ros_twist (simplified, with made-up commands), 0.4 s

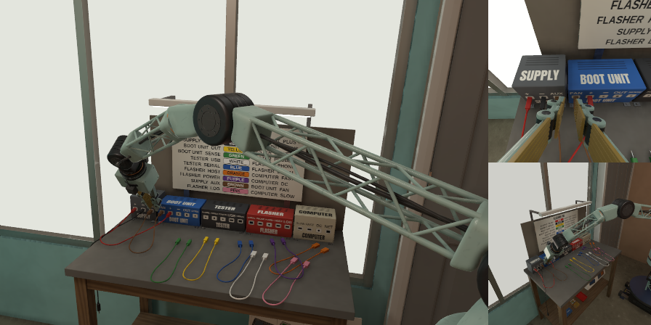R 972 -726 103, 0 -61 -79, -99 13 -10, 22. Camera 386 554 694, 16 -94 -28, -98 -18 4

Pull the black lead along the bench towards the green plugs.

twist: {linear: {x: 0.074, y: 0.078, z: -0.009}, angular: {x: 0.11, y: -0.46, z: -0.51}}
gripper: {position: 0.022}
